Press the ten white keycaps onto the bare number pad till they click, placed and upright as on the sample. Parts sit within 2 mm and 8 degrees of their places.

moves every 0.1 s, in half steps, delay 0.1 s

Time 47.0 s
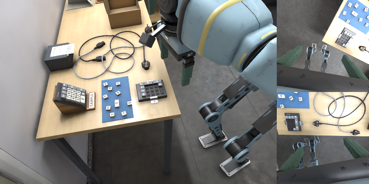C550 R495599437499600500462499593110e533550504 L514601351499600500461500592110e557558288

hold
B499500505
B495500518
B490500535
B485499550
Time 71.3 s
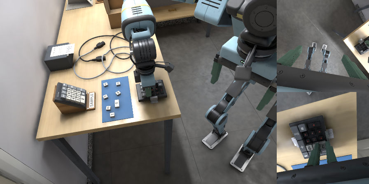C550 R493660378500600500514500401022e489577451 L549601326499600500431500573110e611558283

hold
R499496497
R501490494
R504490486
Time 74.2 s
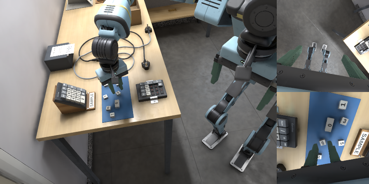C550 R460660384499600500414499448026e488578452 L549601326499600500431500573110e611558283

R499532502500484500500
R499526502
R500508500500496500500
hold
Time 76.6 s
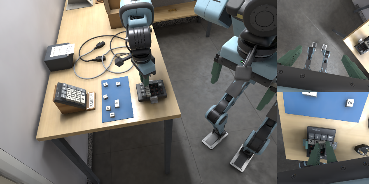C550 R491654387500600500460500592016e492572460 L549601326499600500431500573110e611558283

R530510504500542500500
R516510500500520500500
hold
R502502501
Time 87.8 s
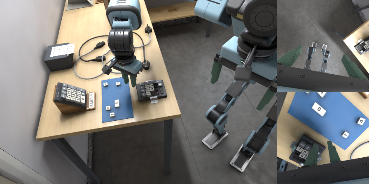C550 R473655388500600500413500549026e491575459 L549601326499600500431500573110e611558283

R421500528499414502500
R422502526499418502500
R426510524499426502500
R437518521502440501500
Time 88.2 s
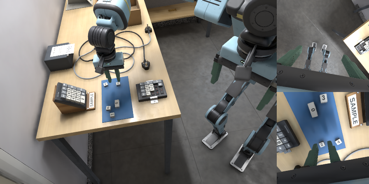C550 R456655394500600500401500489026e491578460 L549601326499600500431500573110e611558283

R456522516502464501500
R474520508499484502500
R489510503499494502500
hold
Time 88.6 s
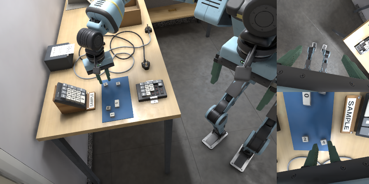C550 R445659398500600500408500460026e489580457 L549601326499600500431500573110e611558283

hold
hold
R500520500
R500534500
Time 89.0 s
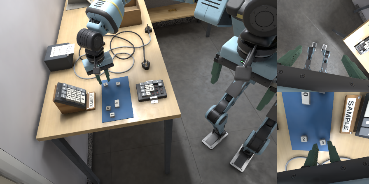C550 R445660398499600500409500460026e489580457 L549601326499600500431500573110e611558283

R500528500
Re499508502
hold
hold
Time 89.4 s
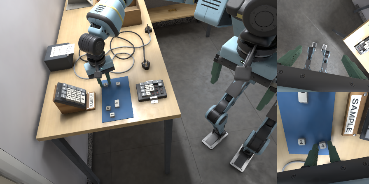C550 R445664398499600500408500460026e489582456 L549601326499600500431500573110e611558283

R500500500500500500474
hold
hold
hold
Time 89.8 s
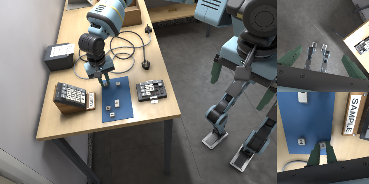C550 R445664398499600500408500460016e489583457 L549601326499600500431500573110e611558283

R502496501
R505480499500502500500
R512460495500506500500
R529452489500524500500
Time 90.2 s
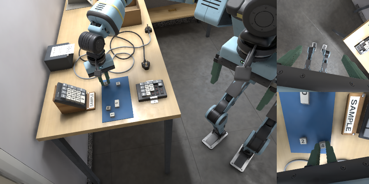C550 R446660397499600500408499462016e489581458 L549601326499600500431500573110e611558283

R550456483500546500500
R564474477501564498500
R573492473501576498500
R577500471501582498500e503490502
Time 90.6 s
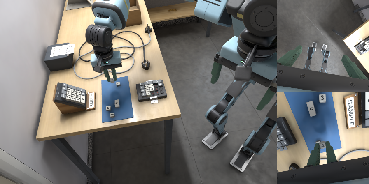C550 R459654393499600500400499505016e491576460 L549601326499600500431500573110e611558283

R577500471500584500500e502490497
R575500470500584500500e501488491
R577500471498584499500
R577500471498584499500
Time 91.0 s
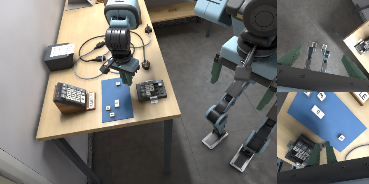C550 R474654387499600500417499556016e491575459 L549601326499600500431500573110e611558283

R574500472501584498500
R574502472501582498500
R569506473500574500500
R560510477500560500500
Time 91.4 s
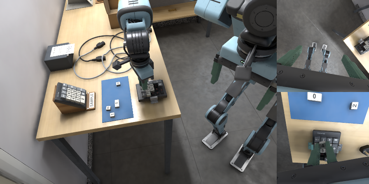C550 R490654381499600500463500593016e491570454 L549601326499600500431500573110e611558283

R541510485498536499500
R523510492498516499500
R509506496
R503502499500502500500
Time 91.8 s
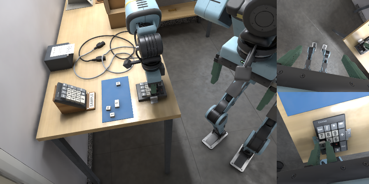C550 R498656378500600500486500599016e491567448 L549601326499600500431500573110e611558283

hold
hold
R500508500
R498516499
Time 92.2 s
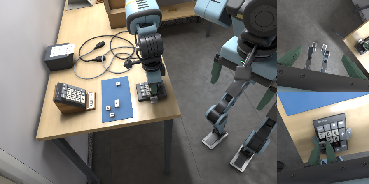C550 R499656378500600499486501599016e491567448 L549601326499600500431500573110e611558283

R496518502
R495512504
R496508502
R497506501
